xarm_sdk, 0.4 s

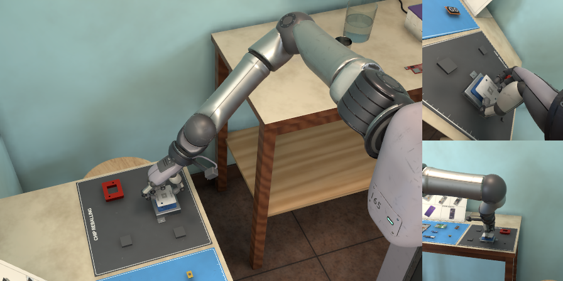R 425 -364 31, 0 -1 -100, 100 -1 0, 24, tips 13 14 91, 13 64 91, 6 37 58, -8 35 51. Base. Camera 577 440 1009, -23 -68 -70, -95 32 -1
arm.set_servo_cartesian([424.6, -364.3, 30.6, -179.9, 0.5, 89.7])
arm.set_gripper_position(256)
arm.move_thumb(13.3, 13.7, 90.8)
arm.move_index(13.3, 64.3, 91.3)
arm.move_middle(5.5, 36.8, 57.7)
arm.move_ring(-8.3, 34.6, 50.6)
base.move(0.0, 0.0, 0.0)

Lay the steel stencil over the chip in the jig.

arm.set_servo_cartesian([425.0, -364.2, 25.4, -179.5, -0.2, 89.7])
arm.set_gripper_position(221)
arm.move_thumb(13.2, 15.0, 90.2)
arm.move_index(13.5, 62.2, 90.9)
arm.move_middle(5.5, 36.9, 57.6)
arm.move_ring(-8.3, 34.6, 50.5)
base.move(-0.1, 0.0, 0.0)
